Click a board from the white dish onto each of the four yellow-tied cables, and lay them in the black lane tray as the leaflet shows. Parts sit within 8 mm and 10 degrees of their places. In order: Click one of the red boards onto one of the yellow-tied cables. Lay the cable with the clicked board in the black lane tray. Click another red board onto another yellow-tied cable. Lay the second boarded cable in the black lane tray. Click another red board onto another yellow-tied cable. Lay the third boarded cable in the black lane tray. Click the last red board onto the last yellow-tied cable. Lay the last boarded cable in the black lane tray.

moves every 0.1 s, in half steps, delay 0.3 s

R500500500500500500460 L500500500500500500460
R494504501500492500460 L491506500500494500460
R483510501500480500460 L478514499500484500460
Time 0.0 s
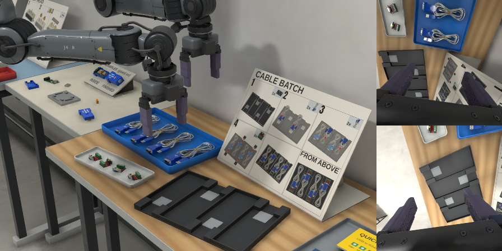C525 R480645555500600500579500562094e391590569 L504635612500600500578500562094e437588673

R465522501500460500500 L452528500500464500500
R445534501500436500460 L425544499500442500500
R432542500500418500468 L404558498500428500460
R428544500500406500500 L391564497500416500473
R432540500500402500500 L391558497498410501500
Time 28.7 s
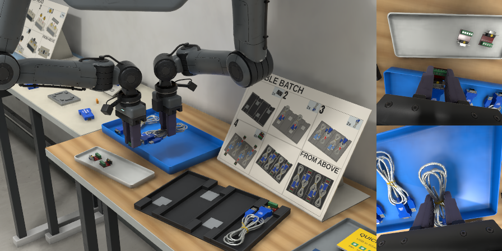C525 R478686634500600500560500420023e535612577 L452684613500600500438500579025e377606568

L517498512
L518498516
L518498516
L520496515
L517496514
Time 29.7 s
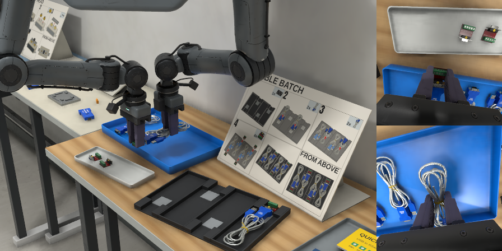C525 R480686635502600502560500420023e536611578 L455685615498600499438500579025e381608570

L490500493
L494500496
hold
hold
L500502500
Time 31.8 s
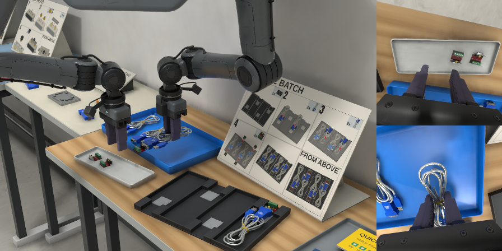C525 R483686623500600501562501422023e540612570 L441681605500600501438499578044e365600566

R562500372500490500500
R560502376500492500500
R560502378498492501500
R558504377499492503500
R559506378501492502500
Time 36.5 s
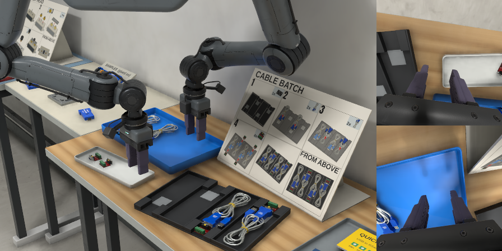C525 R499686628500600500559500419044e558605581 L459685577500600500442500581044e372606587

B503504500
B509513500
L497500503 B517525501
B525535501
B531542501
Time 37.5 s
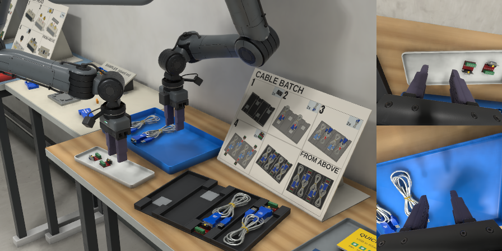C525 R478686651500600500559500419044e537605605 L438685601500600500442500581044e352606610

B508511500
hold
hold
hold
hold
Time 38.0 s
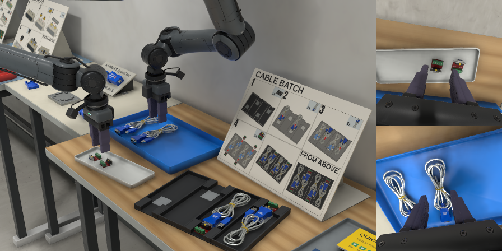C525 R469686661500600500559500420044e528605615 L429685610500600500441500581044e342606620

hold
hold
R500516504500502500500 L501516502500500500493
R502532508 L500532504
R501548506500502500500 L501548502
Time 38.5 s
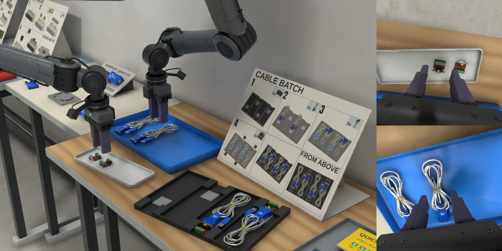C525 R469686661500600500559500420044e528605614 L429685610500600500441500581044e343606620

R500556504 L502556499
R501544502500502500500 L500544500
R501524502502502499460 L500524500500502500463
R500510500503500501460 L498510501
R502504499501500502460
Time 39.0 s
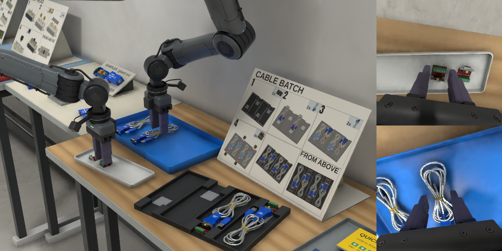C525 R469698662500600499558499418044e527605616 L429697610500600500441500581037e346608616

hold
R498500501500500500465
hold
hold
hold
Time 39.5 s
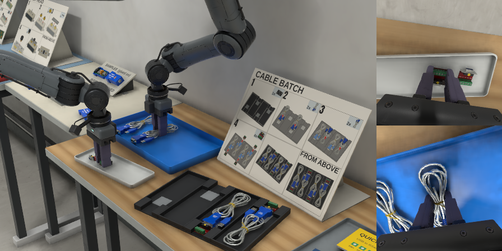C525 R469699662500600500558500418024e528605616 L429698610500600500442500582025e346608616

R502486499 L500490500
R500470500 L501474502
R497452497 L501450506500498500500
R492442488 L502436514
R483456468499496498500 L507446534500496500500
R475476450497494499500 L512466556500492500500
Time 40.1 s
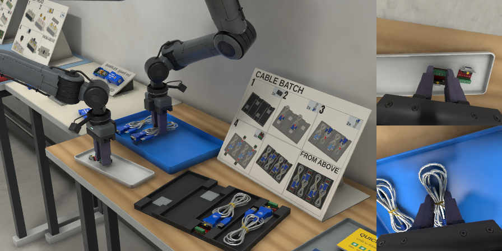C525 R469696662500600500558500418024e528605615 L429696611500600500442500582025e345608617

R475488454 L518484562500492500500
R484494465500498500500 L523496560500494500500
R492498484 L525500546
L520500524
L511500510
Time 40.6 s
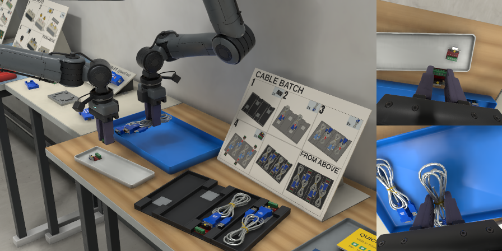C525 R464686653500600500560500420024e527607610 L432684623500600500438500578025e346608611

hold
R500500500
hold
hold
L500498504
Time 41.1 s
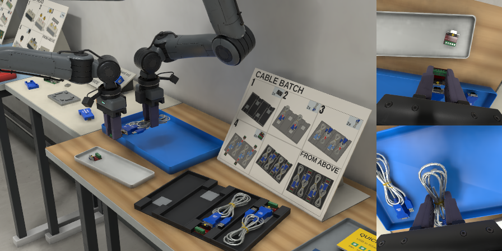C525 R464686651500600500560500420024e527607609 L436684628500600500437500578025e349609611

L502498510
L506500508
L507500506
L507500506
L506498504
L503498503
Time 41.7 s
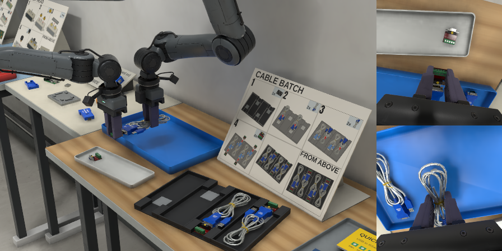C525 R464686651500600500560500420024e527607609 L437684629500600500437500578025e351609611

L500500504
L502502504
L503504503
L509502505
L510498508
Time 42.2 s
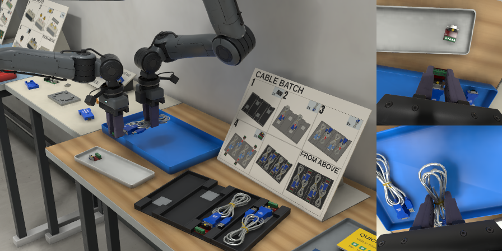C525 R464686652500600500560500420024e527607609 L438684630500600500437500578025e351610610

L515496513
L517498514
L520498515
L518496516
hold
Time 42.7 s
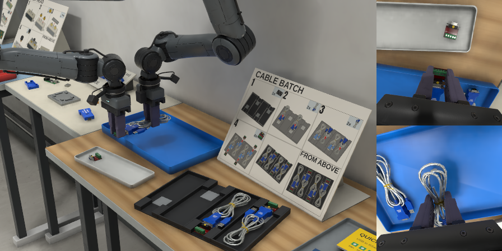C525 R465686652501600501560500420024e527607610 L439684631499600499437500578025e354610610

hold
L505496502
L496496495
L490496492
L486498489
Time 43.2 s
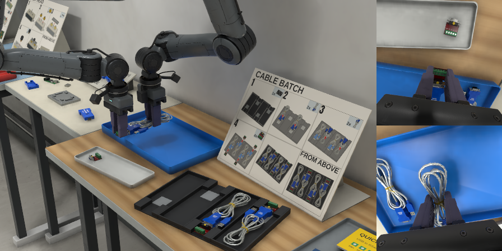C525 R466686653502600501560500420024e527607610 L440684632498600498437500578025e356611610

L490498492
hold
hold
L497502497
L497502497
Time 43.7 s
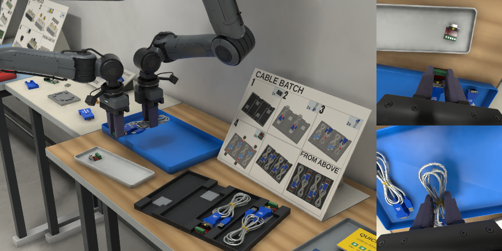C525 R463686651500600500560500420024e527607609 L438683630501600500437500578025e351610611

L500502500
L503502501499500503519
L503500501
L500500500500500500500
hold
hold
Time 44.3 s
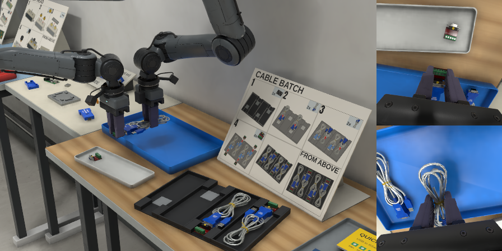C525 R464686651500600500560500420024e527607609 L438684631500600500437500578025e352610611

hold
L500500500
L490498492
R501500497500502500500 L476494480
R503500483500512500500 L456490467
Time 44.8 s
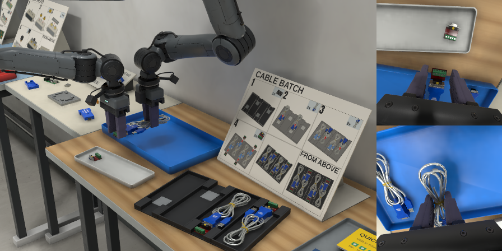C525 R464686651500600500560500420024e527607609 L438684631500600500437500578044e352610611

R509500463500528500500 L445488457
R518500430500554500500 L454490462
R529500401500578500500 L470494474
R537500380500594500500 L487496486
R538500372500602500500
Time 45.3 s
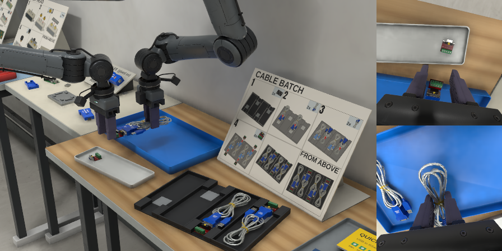C525 R465686648500600500551500414024e528608605 L430682624500600500437500578044e342606612

R536500373500600500500
R535500379500596500500
R533500384501594502500
R533498386501592502500
R536498382500596500500
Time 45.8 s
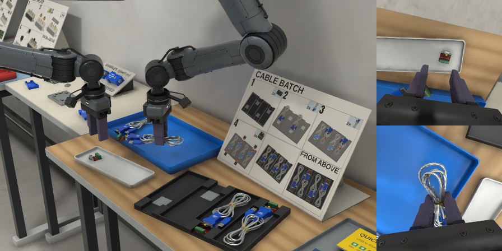C525 R474686616501600500466500406024e546598578 L426681620500600500437500578044e338604613

R536500378502602499500
R538502372501604497500
R540506372501602497500e502464437
R536510378502598499500e499466445
R534514387502592499500
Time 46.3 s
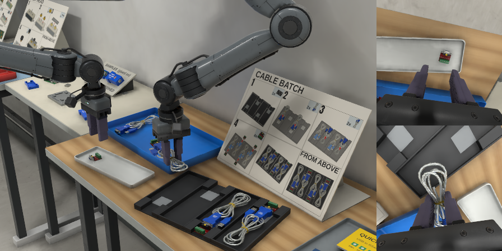C525 R485686579500600499402499481024e559582563 L426681620500600500437500578044e338604613

R528514408500576500500
R517510437500552500500
R509506467500528500500
R503502488500510500500
hold
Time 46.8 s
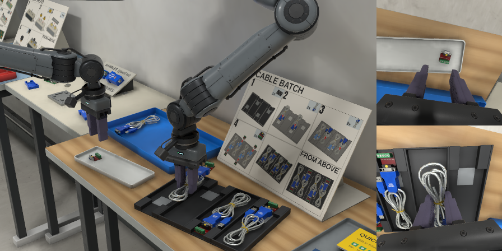C525 R494689549500600500420500560024e557575551 L426681620500600500437500578044e338604613

hold
hold
R501512502
R501526502
R498536501
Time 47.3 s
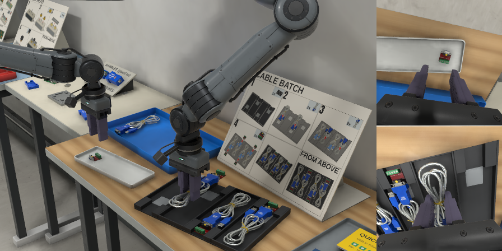C525 R495689546500600500425500566024e557574550 L426681621500600500437500578044e338604613

R500540500
R502532499
R500520500500500500520
hold
R500502500
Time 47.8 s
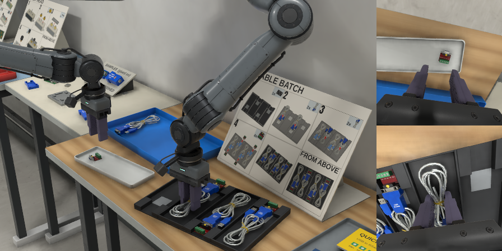C525 R495698546500600500425500566024e554578550 L426681621500600500437500578044e338604613

hold
hold
hold
hold
hold
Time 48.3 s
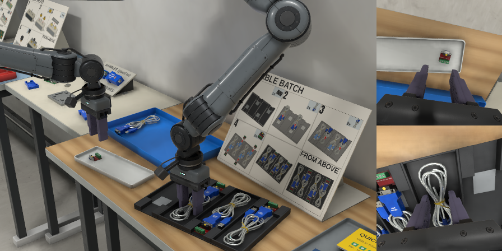C525 R495699546500600500425500566043e553579550 L426681621500600500437500578044e338604613

R500484500 L500502500500492500500
R499464503 L500502500500482500500
R497444512498492501500e524480509 L500502500500466500500
R491436528500482500500e526480514 L498502501500450500500
R483456563500462500500 L497502503500434500500
R471480595500440500500 L496504502500424500500
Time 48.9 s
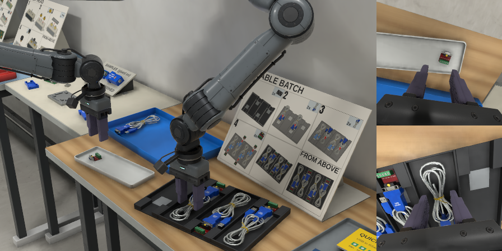C525 R495694547500600500424500565044e555577550 L426681620500600500430500571044e338604613

R464496622500426500500 L496504502500420500500
R459500631500420500500 L497504503501418502500
R460500633500418500500 L496504502501418502500
R460500633500416500500e489544562 L497504503500420500500
R459500631501418502500e478546552 L496504502500422500500
